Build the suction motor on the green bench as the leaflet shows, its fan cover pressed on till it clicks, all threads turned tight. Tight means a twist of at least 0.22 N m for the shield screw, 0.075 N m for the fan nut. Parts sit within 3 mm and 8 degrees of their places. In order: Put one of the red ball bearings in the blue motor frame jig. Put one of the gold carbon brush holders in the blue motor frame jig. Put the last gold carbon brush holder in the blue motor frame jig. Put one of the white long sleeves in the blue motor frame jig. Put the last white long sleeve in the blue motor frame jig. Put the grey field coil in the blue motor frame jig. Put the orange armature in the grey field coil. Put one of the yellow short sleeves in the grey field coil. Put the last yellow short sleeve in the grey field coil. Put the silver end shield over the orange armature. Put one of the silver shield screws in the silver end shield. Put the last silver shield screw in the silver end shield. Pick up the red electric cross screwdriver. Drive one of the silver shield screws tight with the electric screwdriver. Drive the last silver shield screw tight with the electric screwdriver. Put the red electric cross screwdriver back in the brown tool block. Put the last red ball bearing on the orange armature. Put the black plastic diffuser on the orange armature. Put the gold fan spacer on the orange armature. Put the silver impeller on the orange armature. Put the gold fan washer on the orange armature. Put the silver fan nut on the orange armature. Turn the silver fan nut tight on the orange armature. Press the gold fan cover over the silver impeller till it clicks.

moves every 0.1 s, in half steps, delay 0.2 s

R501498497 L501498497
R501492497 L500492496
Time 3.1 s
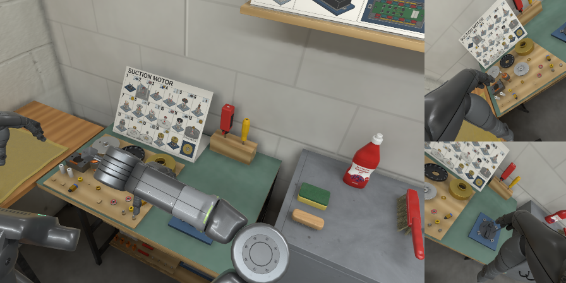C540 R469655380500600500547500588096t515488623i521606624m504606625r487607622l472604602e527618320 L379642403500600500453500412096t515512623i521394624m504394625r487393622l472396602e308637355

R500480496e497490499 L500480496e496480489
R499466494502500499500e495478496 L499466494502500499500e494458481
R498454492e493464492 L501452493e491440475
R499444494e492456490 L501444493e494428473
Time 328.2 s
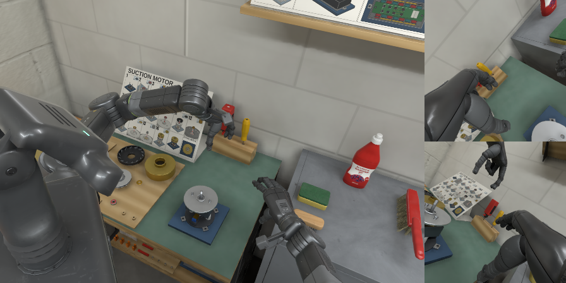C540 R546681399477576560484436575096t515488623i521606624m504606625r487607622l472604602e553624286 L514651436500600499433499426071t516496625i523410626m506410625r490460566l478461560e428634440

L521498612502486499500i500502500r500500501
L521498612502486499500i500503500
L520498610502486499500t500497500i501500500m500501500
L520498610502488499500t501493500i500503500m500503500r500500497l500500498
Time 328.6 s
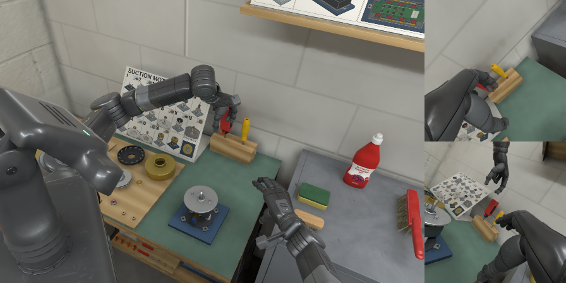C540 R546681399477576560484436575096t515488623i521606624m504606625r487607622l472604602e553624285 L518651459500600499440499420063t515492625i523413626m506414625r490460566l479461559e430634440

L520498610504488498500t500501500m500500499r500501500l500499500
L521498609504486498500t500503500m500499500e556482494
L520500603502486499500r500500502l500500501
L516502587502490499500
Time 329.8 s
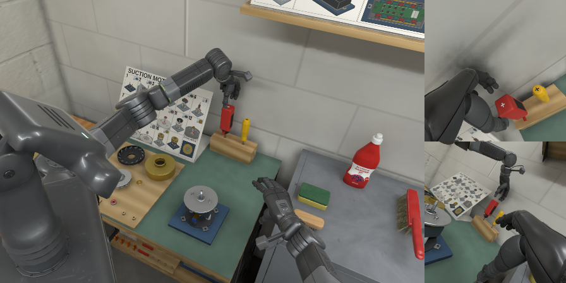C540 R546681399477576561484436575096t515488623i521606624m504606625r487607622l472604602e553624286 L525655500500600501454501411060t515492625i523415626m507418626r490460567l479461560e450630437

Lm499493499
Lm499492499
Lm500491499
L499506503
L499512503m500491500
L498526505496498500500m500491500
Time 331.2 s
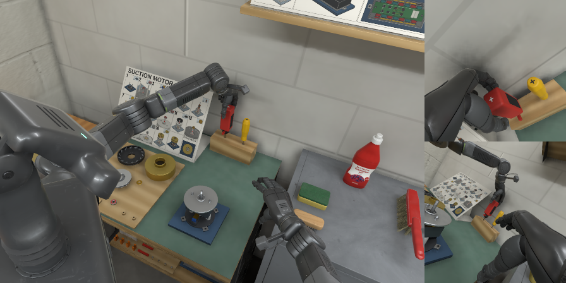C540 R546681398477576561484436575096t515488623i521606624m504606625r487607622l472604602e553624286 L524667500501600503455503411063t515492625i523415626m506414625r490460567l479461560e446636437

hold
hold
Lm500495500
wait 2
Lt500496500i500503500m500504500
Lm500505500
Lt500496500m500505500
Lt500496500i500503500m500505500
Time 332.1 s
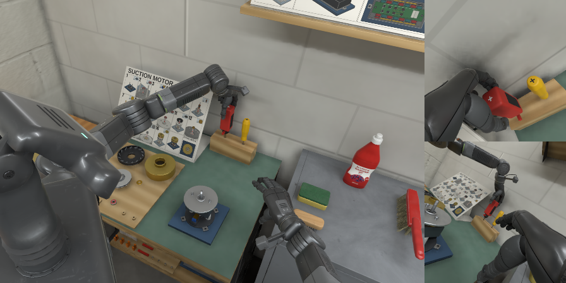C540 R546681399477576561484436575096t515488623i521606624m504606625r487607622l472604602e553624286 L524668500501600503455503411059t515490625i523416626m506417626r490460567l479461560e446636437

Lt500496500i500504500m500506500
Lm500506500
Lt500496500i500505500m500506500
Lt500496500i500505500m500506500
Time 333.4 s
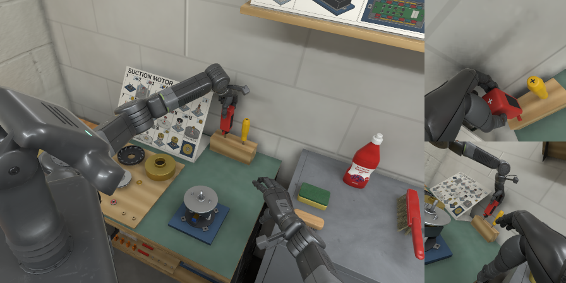C540 R547681399477576560484436575096t515488623i521606624m504606625r487607622l472604602e553624285 L524668501500600500455500411038t515483624i524430625m506430625r490460566l479461559e447636437

Lr500500497
Lr500500497l500500498
Lr500500497l500500498
hold
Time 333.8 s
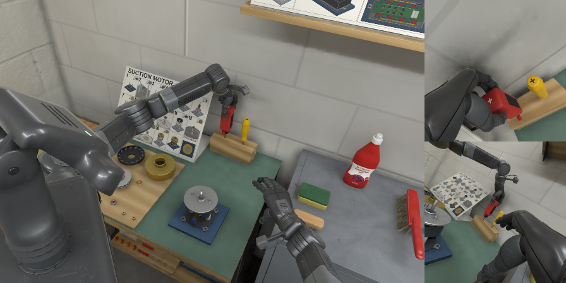C540 R546681399477576560484436575096t515488623i521606624m504606625r487607622l472604602e553624285 L524668500500600500455500411036t515482624i524431625m506431625r490460562l479460555e447636437

Lr500499497l500499498
hold
L500496496
L501494493r499499499l500499499
hold
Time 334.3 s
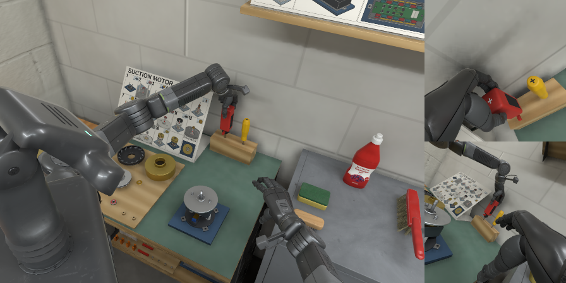C540 R546681399477576560484436575096t515488623i521606624m504606625r487607622l472604602e553624285 L524668500500600500455500411036t515482624i524431625m506431625r491459557l479459552e447636437

hold
L499480494i497521493m500521491r500499499
L499464494
L500430496
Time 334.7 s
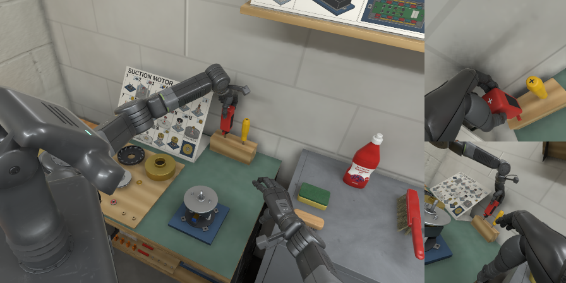C540 R546681399477576560484436575096t515488623i521606624m504606625r487607622l472604602e553624285 L525668500500600500455500411036t515482624i524431625m506431625r490459557l478458552e447636437

L499408494
L497396479500504500500
L492406456500508500500e489468506
L487432423500514500500e462488510
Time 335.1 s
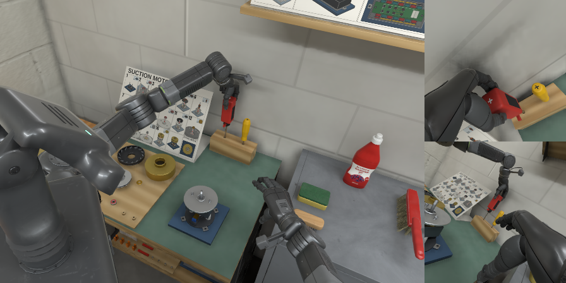C540 R546681399477576560484436575096t515488623i521606624m504606625r487607622l472604602e553624285 L525655499500600500455500411036t515482624i524431625m507431625r490458556l478458551e449632437

L480462397500516500500e444508510
L478480382498520501500e443514509
L479482379498522501500
L481480378498522501500
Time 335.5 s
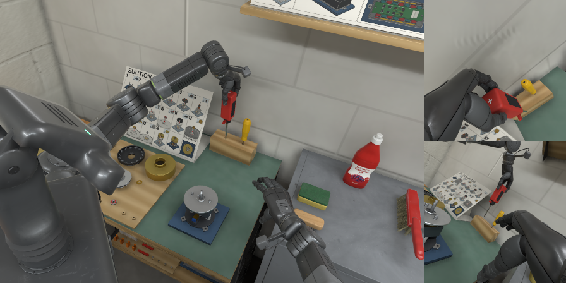C540 R546681399477576560484436575096t515488623i521606624m504606625r487607622l472604602e553623285 L522644484500600501447501415036t515482624i524431625m507431625r490458556l478458551e442629439

L482482375498520501500
L480482376498520501500
L480482376498522501500
L479480379498522501500
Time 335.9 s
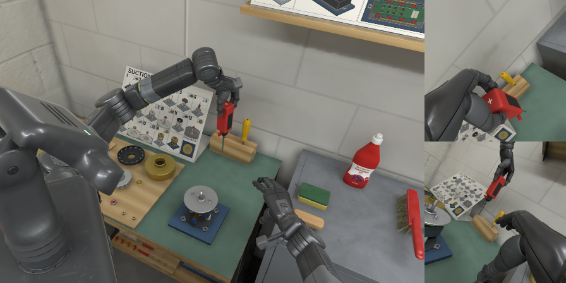C540 R547681399477576560484436575096t515488623i521606624m504606625r487607622l472604602e553624285 L518641460500600501435501424036t515482624i523431625m507431625r490458556l478458551e434630440

L480480376498522501500
L481482378498522501500e507494501
L482482377497522499500e512490500
L482480375498522501500t505457484r500499499l500500499e517476502
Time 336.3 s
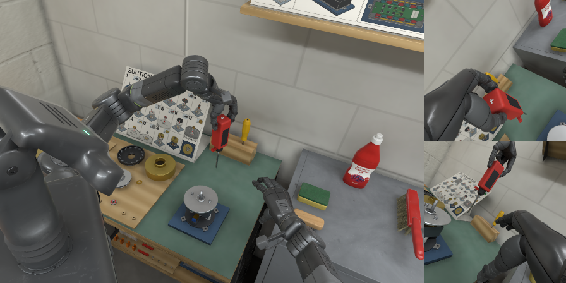C540 R546681399477576560484436575096t515488623i521606624m504606625r487607622l472604602e553624285 L514638436500600501425501434036t515482624i523431625m508431625r490458556l478458551e431630440

L481482378498520501500e520466503
L483490395498518501500e519466501
L487498414498514501500e514470501
L492512448498510501500e503486501
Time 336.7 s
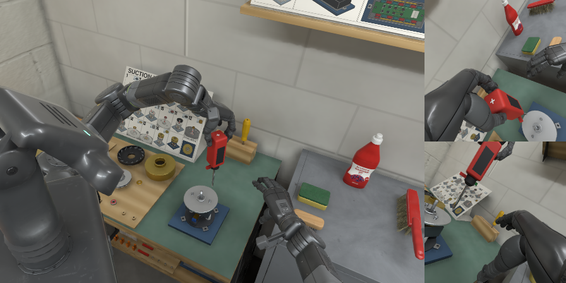C540 R546681399477576560484436575096t515488623i521606624m504606625r487607622l472604602e553624286 L511635413501600501416501446036t515482624i523431625m508431625r490457555l478458551e434626441

L495522475e494502501
L499518494e491506500
hold
hold
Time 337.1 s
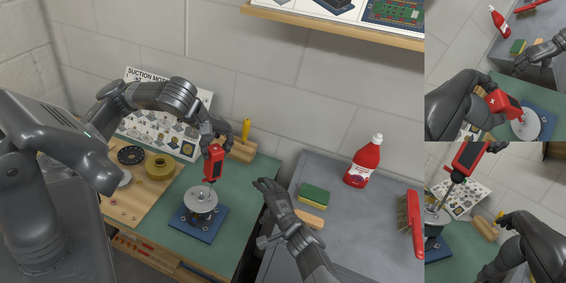C540 R546681399477576560484436575096t515488623i521606624m504606625r487607622l472604602e553624286 L509638404500600501413500451036t515482624i523431625m508431625r490457555l478458550e436623441

hold
hold
hold
L498496501
L497498504499500498500
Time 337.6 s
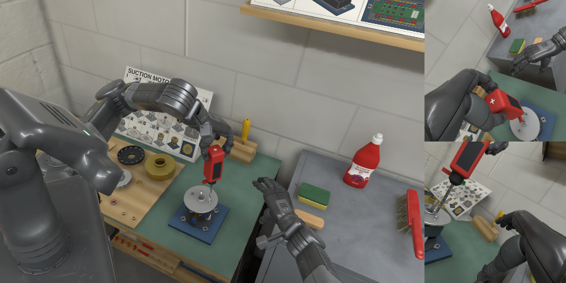C540 R546681399477576560484436575096t515488623i521606624m504606625r487607622l472604602e553624286 L510639404500600500413500451036t515482624i523431625m508431625r490457555l478458550e435623441

L497500504
L497502504t506457484
hold
hold
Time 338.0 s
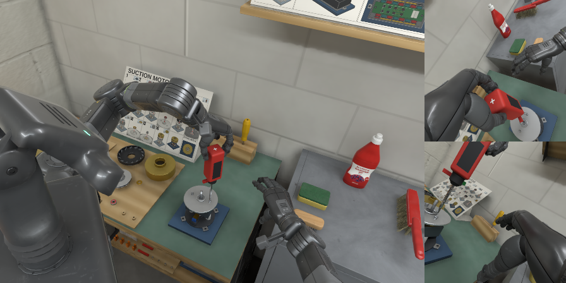C540 R546681399477576560484436575096t515488623i521606624m504606625r487607622l472604602e553624286 L509639405501600500413501451036t515482624i523431625m508431625r490457555l478458550e434623441

hold
hold
hold
L498490496501500497500
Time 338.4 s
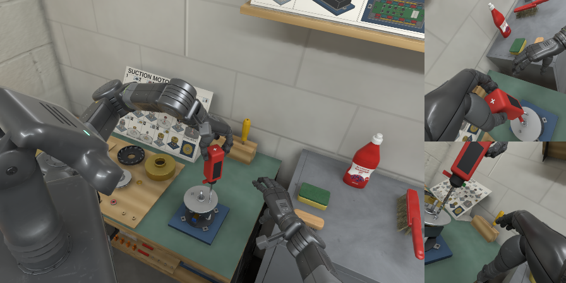C540 R546681399477576560484436575096t515488623i521606624m504606625r487607622l472604602e553623286 L509640406501600500413501451036t516482624i523431625m508431625r490457555l478458550e433624441

L498488496
L498488496
hold
hold
hold
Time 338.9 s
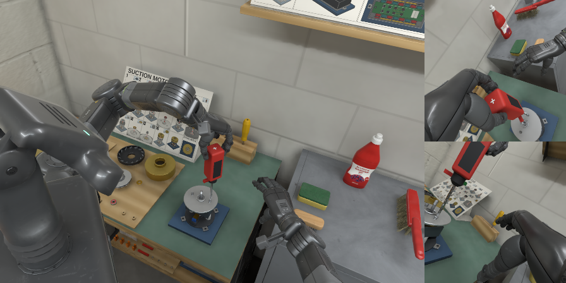C540 R546681399477576560484436575096t515488623i521606624m504606625r487607622l472604602e553623286 L509639406502600500413502451036t516482624i523431625m508431625r490457555l478458550e433623441

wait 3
L498496496
hold
hold
L498496496503500501500
hold
L500496496
hold
